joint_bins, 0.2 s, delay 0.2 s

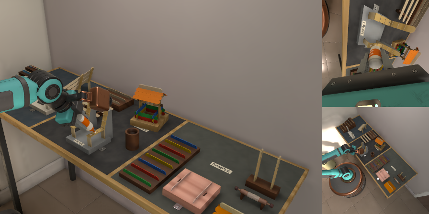R joints -4 -41 136 3 49 56, 386 31 130, 57 8 -81, 64 59 50, 31. Camera -119 -835 735, 63 61 -48, 71 -70 4

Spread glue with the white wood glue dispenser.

128 131 129 128 124 128 63
